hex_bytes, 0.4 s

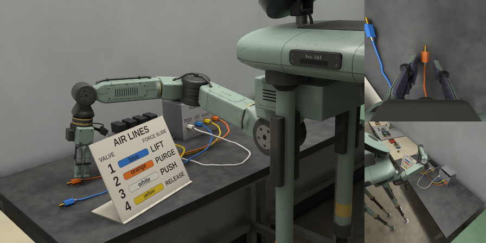R -364 548 1337, -16 98 -9, -50 0 87, 36. Base. Camera 593, -2 29 96, 100 7 0

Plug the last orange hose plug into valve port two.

80E7FB90E7FE81A81DB27800800800
